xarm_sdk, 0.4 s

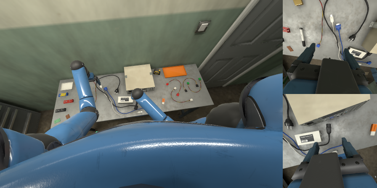R 418 -35 142, 29 -4 -95, -13 -99 0, 78. L 561 315 207, 0 0 -100, 0 -100 0, 94. Camera 89 -9 947, 40 -6 -91, -15 -99 0
right.set_servo_cartesian([417.7, -34.9, 142.4, -179.9, -17.3, -7.6])
right.set_gripper_position(703)
left.set_servo_cartesian([560.6, 315.2, 206.6, -180.0, 0.0, 0.0])
left.set_gripper_position(850)

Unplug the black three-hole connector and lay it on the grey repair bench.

finish()
